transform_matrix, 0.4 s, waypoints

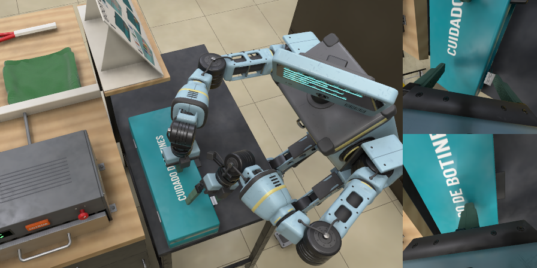R 615 -28 99, 5 -1 -100, -100 2 -5, 0. L 579 103 86, 51 -1 -86, -86 2 -51, 110. Base. Camera 843 583 1278, -25 -50 -83, -92 38 5
right matrix: -0.018 -0.999 0.051 0.615 -1.000 0.018 -0.006 -0.028 0.005 -0.051 -0.999 0.099; gripper: 0.000
left matrix: -0.024 -0.862 0.507 0.579 -1.000 0.024 -0.006 0.103 -0.007 -0.507 -0.862 0.086; gripper: 0.110
base: 0.000 0.000 0.000

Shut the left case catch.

right matrix: -0.023 -0.998 0.056 0.615 -1.000 0.023 -0.006 -0.027 0.005 -0.056 -0.998 0.088
